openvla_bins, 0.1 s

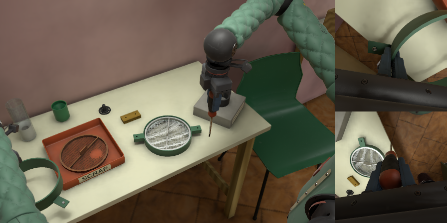R 142 -25 981, 1 73 69, 30 65 -70, 28. L -510 204 1034, 0 73 69, 89 32 -33, 4. Camera 940, -1 -73 -68

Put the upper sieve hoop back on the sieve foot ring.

128 128 128 128 128 128 0 144 122 133 129 123 124 0
